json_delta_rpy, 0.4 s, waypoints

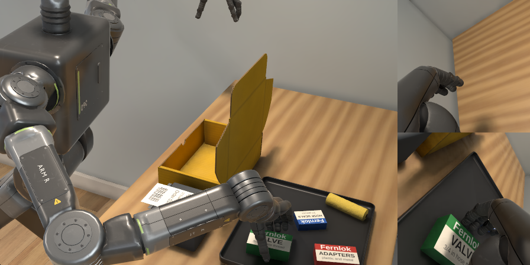R 554 -187 28, 26 -2 -97, 8 100 0, 74, tips 15 3 125, 21 91 126, 4 91 125, -12 92 122, -28 93 108. L 315 465 302, 0 0 -100, -100 0 0, 96, tips 15 12 123, 21 -106 124, 4 -106 125, -13 -107 122, -28 -104 102. Base. Camera 563 -978 753, -18 84 -51, 98 21 1

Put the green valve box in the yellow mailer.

{"right": {"position": {"x": 0.1, "y": -0.3, "z": -2.5}, "rotation": {"roll": -0.1, "pitch": -0.1, "yaw": 0.0}, "grip": 0.69, "thumb": {"thumb_x": 0.0, "thumb_y": 3.0, "thumb_z": 0.0}, "index": {"index_x": 0.0, "index_y": -4.0, "index_z": 0.0}, "middle": {"middle_x": 0.0, "middle_y": -5.0, "middle_z": 0.0}, "ring": {"ring_x": 0.0, "ring_y": -5.0, "ring_z": 0.0}, "little": {"little_x": 0.0, "little_y": -9.0, "little_z": 1.0}}, "left": {"position": {"x": 0.0, "y": 0.0, "z": -0.1}}, "base": {"forward": -0.2, "left": -0.1, "turn_left": 0.0}}
